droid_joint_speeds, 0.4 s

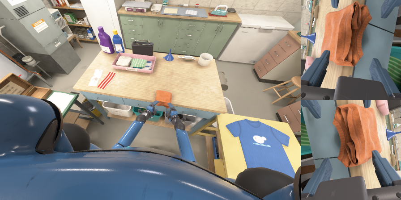R joints -15 -11 92 29 -18 -111, 528 -56 11, 82 39 -42, 46 0 89, 80. L joints -16 -11 92 25 -17 -107, 527 54 11, 83 -38 -42, -45 -1 -89, 80. Torso joints 791. Base. Camera 97 15 803, 52 11 -85, 21 -98 0

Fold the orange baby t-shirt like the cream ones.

[0.03, 0.11, -0.10, 0.07, -0.03, -0.08, 0.15, 0.04, 0.09, -0.08, 0.10, -0.03, -0.11, 0.15, 0.000, 0.000, 0.000, 0.000]
